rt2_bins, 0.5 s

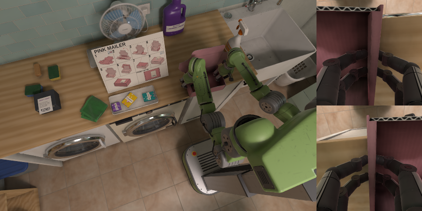R 514 -74 932, 7 -1 -100, 9 100 -1, 3, tips 19 -6 143, 18 13 144, -18 13 143, -18 -6 143. L 538 149 928, 9 0 -100, 9 100 1, 9, tips 19 15 143, 18 -10 143, -18 -9 144, -18 15 143. Base. Camera 64 549 2021, 34 -14 -93, -34 -94 2

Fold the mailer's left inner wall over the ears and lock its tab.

0 128 128 128 128 128 128 255 128 128 128 128 128 128 128 128 128 128 128 128 127 128 128 128 128 128 230 128 130 128 128 124 128 128 124 128 128 130 128 128 128 128
